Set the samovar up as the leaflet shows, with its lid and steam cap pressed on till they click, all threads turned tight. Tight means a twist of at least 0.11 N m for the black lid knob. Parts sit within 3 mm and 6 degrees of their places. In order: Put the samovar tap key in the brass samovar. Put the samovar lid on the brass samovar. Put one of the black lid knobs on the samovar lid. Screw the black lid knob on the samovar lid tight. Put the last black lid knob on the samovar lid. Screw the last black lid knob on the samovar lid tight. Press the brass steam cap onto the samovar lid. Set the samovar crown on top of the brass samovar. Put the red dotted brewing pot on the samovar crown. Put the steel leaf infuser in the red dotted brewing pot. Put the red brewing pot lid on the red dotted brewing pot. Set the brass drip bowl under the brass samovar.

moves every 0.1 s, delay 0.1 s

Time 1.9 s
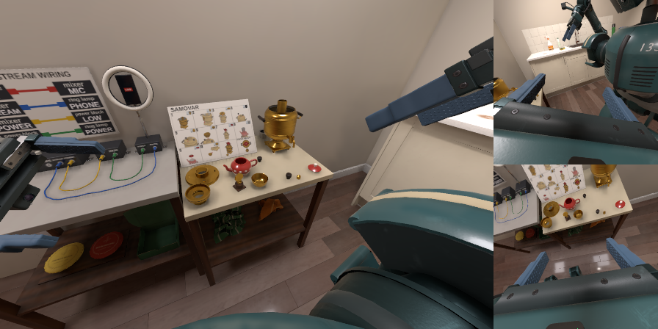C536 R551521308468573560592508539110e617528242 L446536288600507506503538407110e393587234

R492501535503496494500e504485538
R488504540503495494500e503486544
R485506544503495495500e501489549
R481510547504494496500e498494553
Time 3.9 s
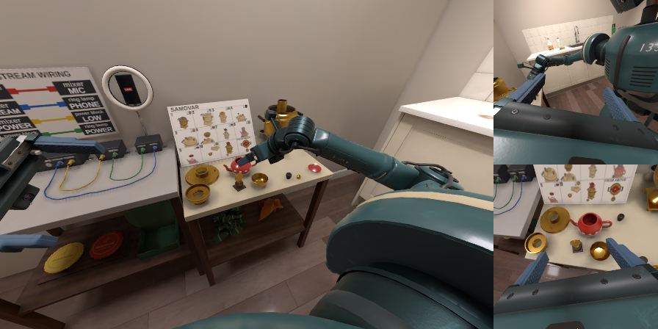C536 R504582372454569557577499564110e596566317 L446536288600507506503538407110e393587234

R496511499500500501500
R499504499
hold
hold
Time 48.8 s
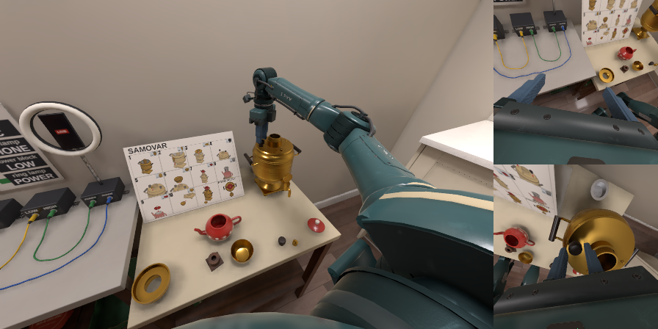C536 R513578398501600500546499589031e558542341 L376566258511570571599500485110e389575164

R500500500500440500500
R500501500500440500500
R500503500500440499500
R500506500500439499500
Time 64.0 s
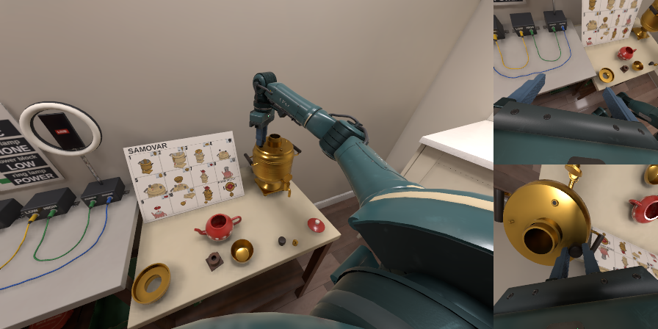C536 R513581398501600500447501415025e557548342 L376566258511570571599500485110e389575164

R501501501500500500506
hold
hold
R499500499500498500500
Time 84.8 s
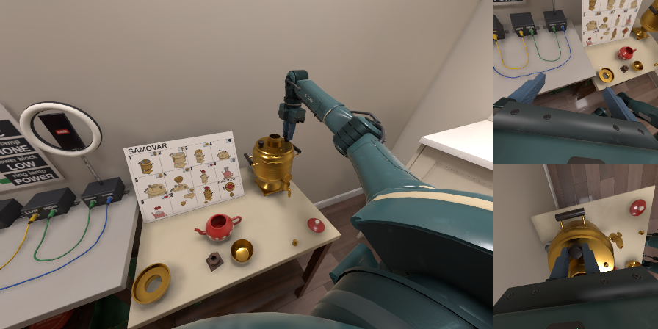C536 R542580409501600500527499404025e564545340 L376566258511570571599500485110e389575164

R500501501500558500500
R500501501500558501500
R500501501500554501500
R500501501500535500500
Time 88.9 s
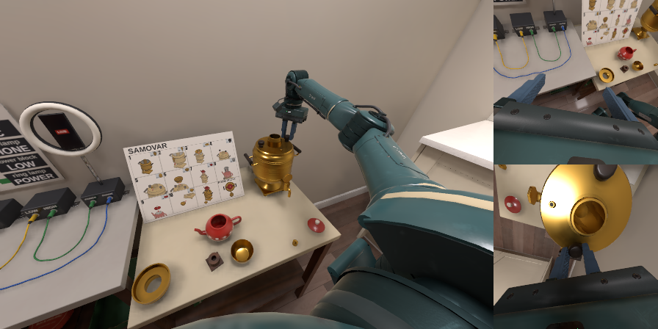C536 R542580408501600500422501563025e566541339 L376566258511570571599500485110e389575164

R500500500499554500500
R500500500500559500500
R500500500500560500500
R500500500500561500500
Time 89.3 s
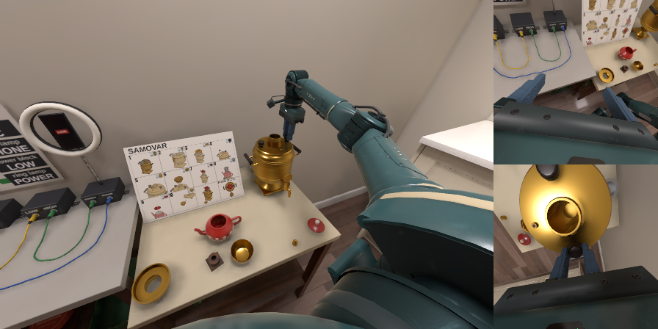C536 R542580408501600500480500598025e566542340 L376566258511570571599500485110e389575164

R499500501500561500500
R499500501499561500500
R500500501500560501500
R500500501500560501500
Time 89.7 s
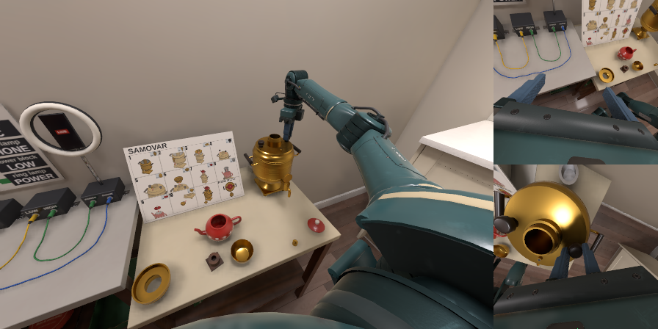C536 R542580408501600499564500577025e565542340 L376566258511570571599500485110e389575164

R500500501500560500500
R500500501500561500500
R500500501500561500500
R500500501500561500500
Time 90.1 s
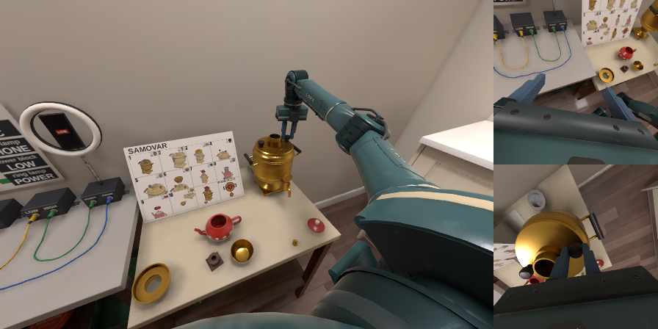C536 R542580408501600499600499498025e565543340 L376566258511570571599500485110e389575164

R500500501500560500500
R500500501500561500500
R500500501500561500500
R500500501500560500500
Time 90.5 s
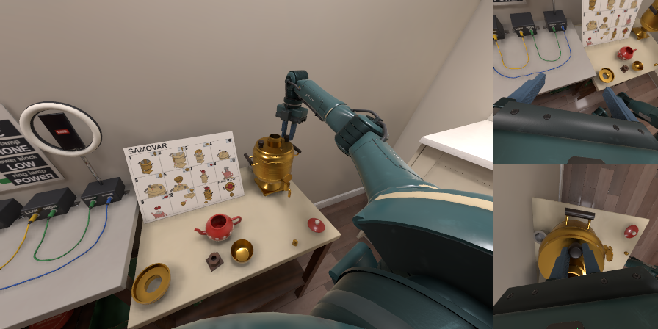C536 R542580408501600499561499421025e565544340 L376566258511570571599500485110e389575164

R500500501500560500500
R500500501500561500500
R500500501499561500500
R501500501499561500500
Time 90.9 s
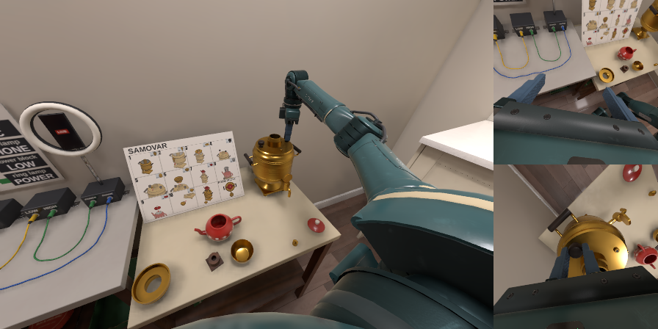C536 R542580408501600500477500403025e565545340 L376566258511570571599500485110e389575164

R501500501500547500500
R500500501500524500500
hold
hold
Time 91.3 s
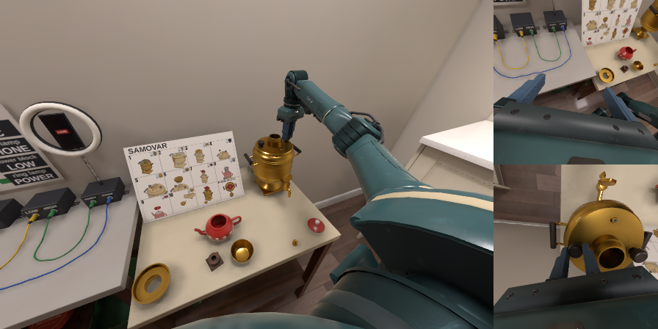C536 R542580408501600499422500437025e564545340 L376566258511570571599500485110e389575164

R500500501501499501510
R500500500501499501506
hold
hold
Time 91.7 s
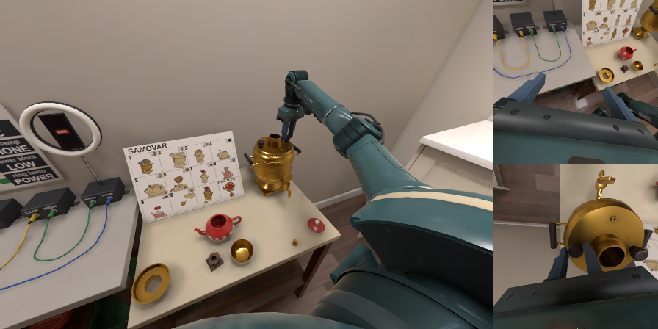C536 R541580408500600500422500437031e564546340 L376566258511570571599500485110e389575164

R501500500500496499500
R501497500500475499500
R500494500500453500500
R500493500500442500500
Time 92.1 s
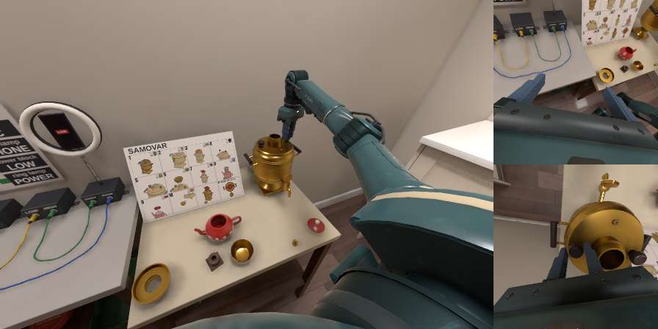C536 R542580408501600500432501426031e564545340 L376566258511570571599500485110e389575164

R500495500500440500500
R499497500500439500500
R500499500501439500500
R500500500501440500500
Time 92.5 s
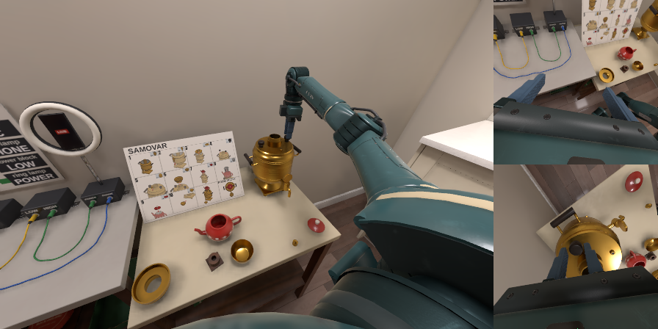C536 R542578408501600499513499401031e564543340 L376566258511570571599500485110e389575164

R500500500501440500500
R499500501500440500500
R500500500500440500500
R500500500501439500500
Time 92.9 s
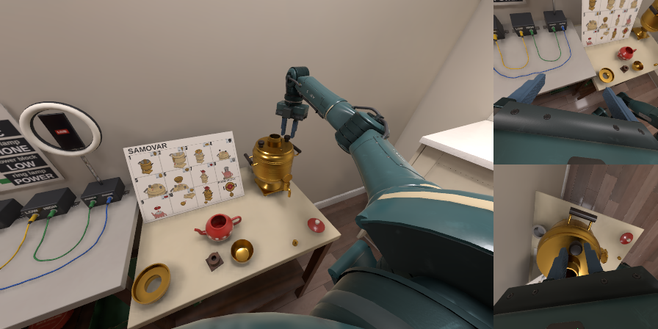C536 R542578409501600499585499448031e564542340 L376566258511570571599500485110e389575164

R501500500501440500500
R500500500501440500500
R499500500500439500500
R500500500500439500500
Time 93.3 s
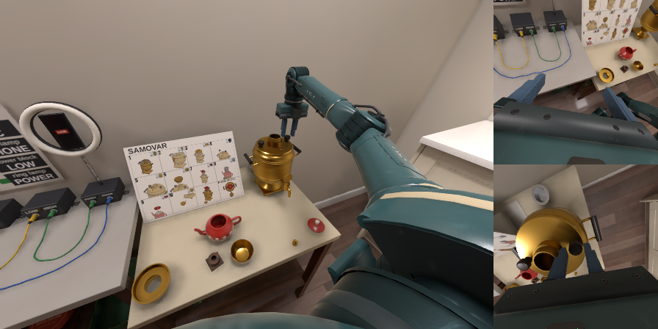C536 R542578408500600500594500534031e565541340 L376566258511570571599500485110e389575164

R500500500501439500500
R500500500501440500500
R500500500500440500500
R500502500500440500500
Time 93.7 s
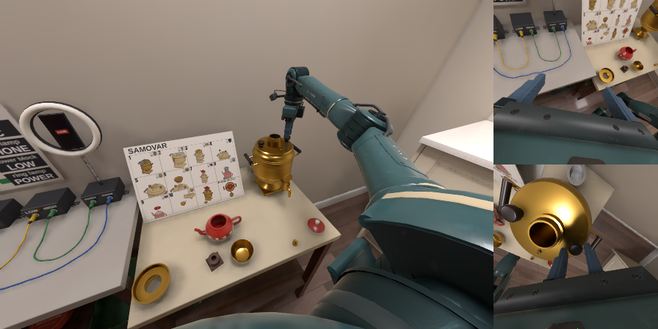C536 R542578408501600500532500595031e565540340 L376566258511570571599500485110e389575164

R500504500501440500500
R500506500501439500500
R500507500500443500494
R500505500500464500500
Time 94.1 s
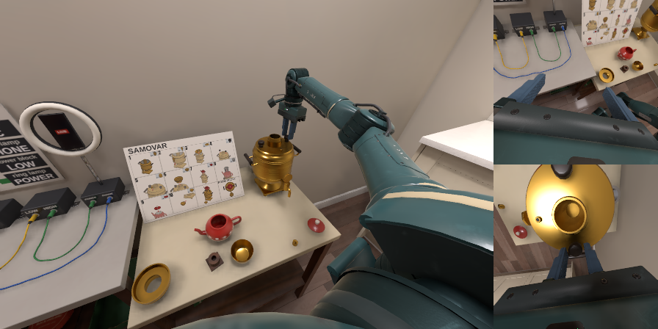C536 R541579409500600500446500584031e566541339 L376566258511570571599500485110e389575164

R500502500500487500494
R500501500500498500494
hold
R500501501500500500494
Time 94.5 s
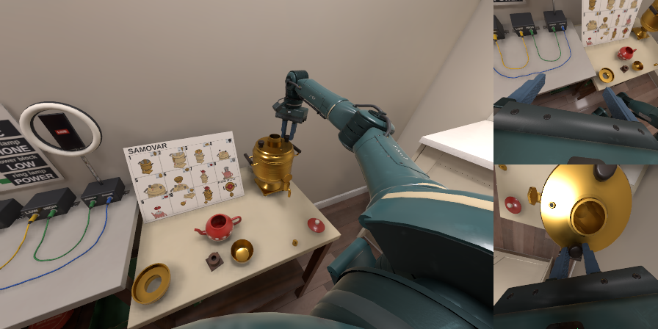C536 R542580408500600500422501563025e566541340 L376566258511570571599500485110e389575164

R500501501500505500500
R500501501500525500500
R500501500500547500500
R500501500500559500500
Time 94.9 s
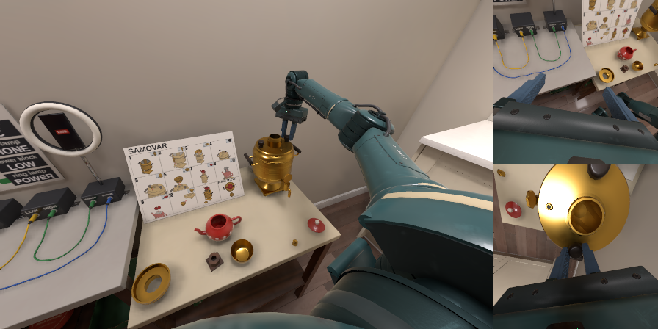C536 R542580409500600500432501574025e566541340 L376566258511570571599500485110e389575164

R500501501499561500500
R500501501499561500500
R500501501499561500500
R500501501500561500500
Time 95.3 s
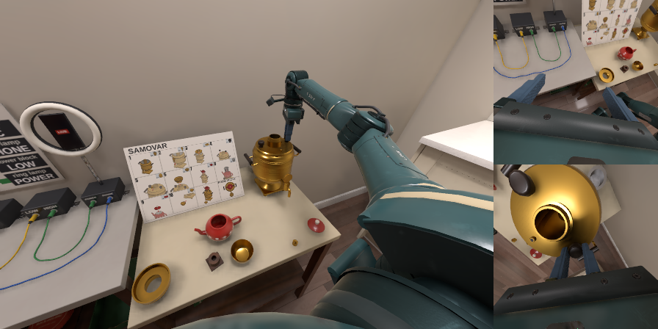C536 R542580409501600500513500599025e566542340 L376566258511570571599500485110e389575164

R500501501500560500500
R500501501500560500500
R500501501500561500500
R500501501500561500500
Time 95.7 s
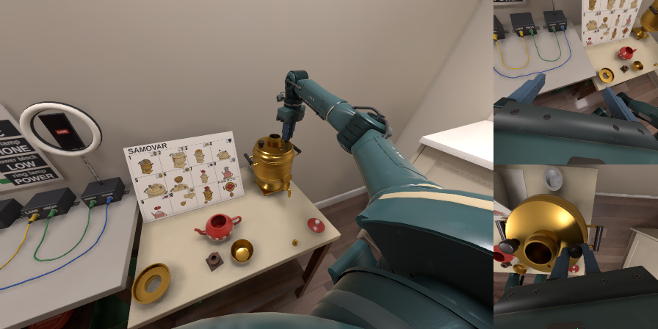C536 R542580409501600500586499552025e566542340 L376566258511570571599500485110e389575164

R500501501500561501500
R500501501500561501500
R500501501499561501500
R500501501499560501500
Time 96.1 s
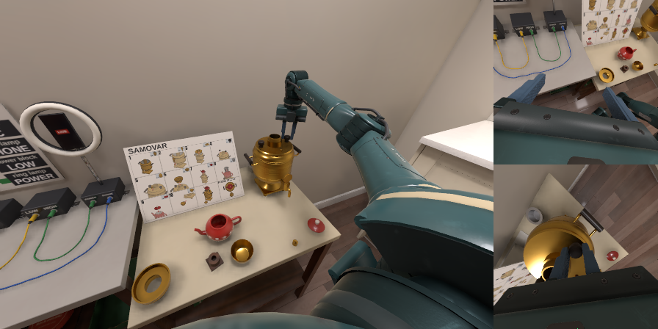C536 R542580408501600500594499465025e566543340 L376566258511570571599500485110e389575164

R500501501500560500500e497506500
R500501501500561500500
R500501501500561500500
R500501501500561500500
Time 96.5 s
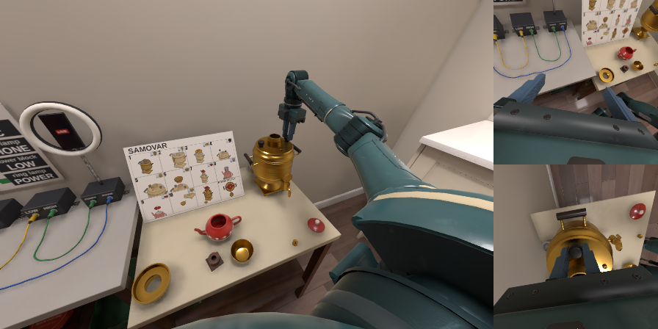C536 R542580408500600500532499405025e565545340 L376566258511570571599500485110e389575164

R500501501500560500500
R500501501499560500500
R500501501499556500500
R500501501500536500500
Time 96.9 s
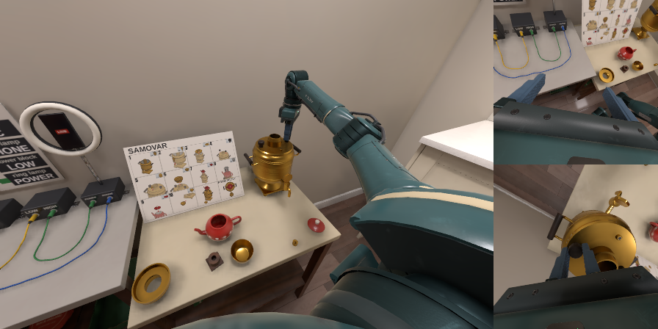C536 R542580408501600500446500416025e564546340 L376566258511570571599500485110e389575164

R500501501500514501500
hold
hold
R500501501500499500510
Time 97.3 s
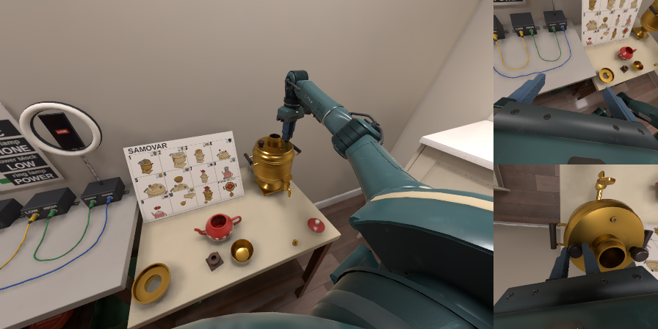C536 R542580408501600499422500438025e564546340 L376566258511570571599500485110e389575164

R500501501500499500506
hold
hold
R500499500500496500500
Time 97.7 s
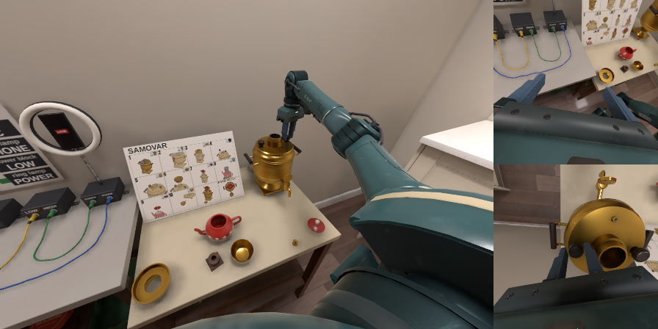C536 R542581409501600499422500437031e564546340 L376566258511570571599500485110e389575164

R500496500500475500500
R500493500501453500500
R500493499501442500500
R500495500500440500500
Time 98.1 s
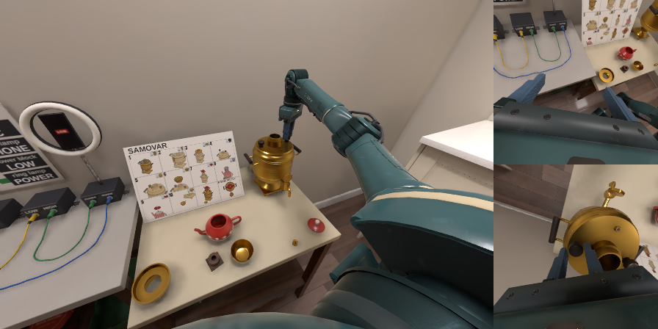C536 R542579409501600500449500414031e564545340 L376566258511570571599500485110e389575164

R500498500500439500500
R500499500500439500500
R501500500501440500500
R500500500501440500500
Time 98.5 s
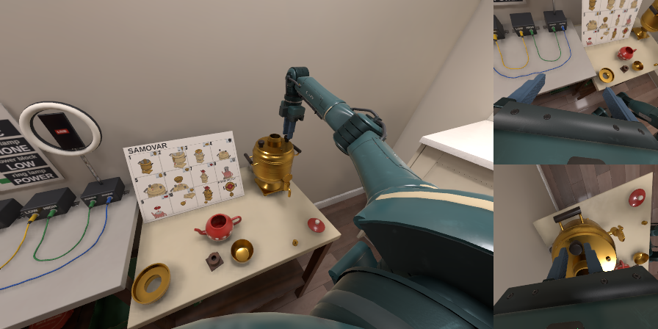C536 R542578408501600499535499406031e564543340 L376566258511570571599500485110e389575164

R500500500501440500500
R499500500500439500500
R500500500500439500500
R500500500501440500500
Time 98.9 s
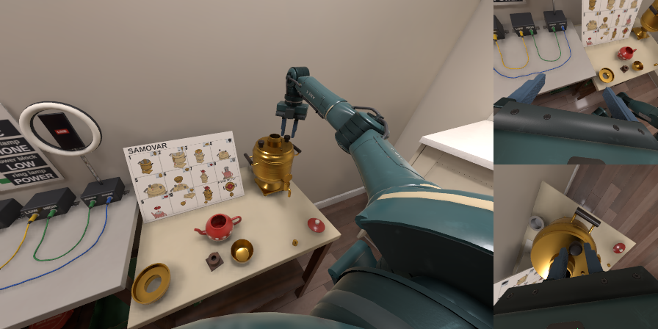C536 R542578408500600499595499469031e565542340 L376566258511570571599500485110e389575164

R500500500501440500500
R500500500501439500500
R500500500500440500500
R500500500500440499500
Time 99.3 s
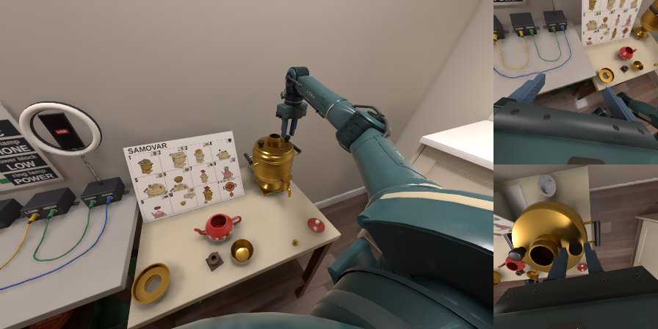C536 R542578408500600500584500555031e565541340 L376566258511570571599500485110e389575164

R500500500501439500500
R500500500501440500500
R500502500500440500500
R499503500500439500500
